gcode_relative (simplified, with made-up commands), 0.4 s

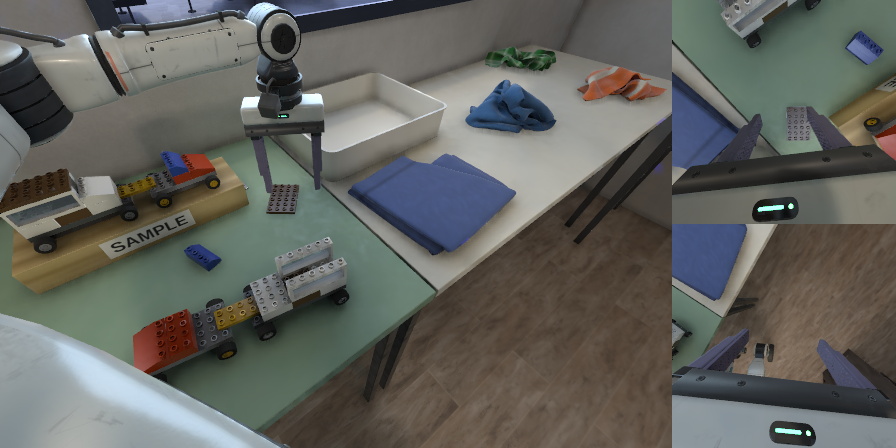R 510 -290 308, 0 0 -100, -4 -100 0, 128. L 536 298 91, -1 -1 -100, -50 86 0, 84. Base. Head 24 46. Camera 143 32 464, 63 28 -73, 40 -92 0

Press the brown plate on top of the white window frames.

T2 G91 G1 X28.4 Y46.4 Z-32.0 A0.1 B0.2 C-6.1 S83.5
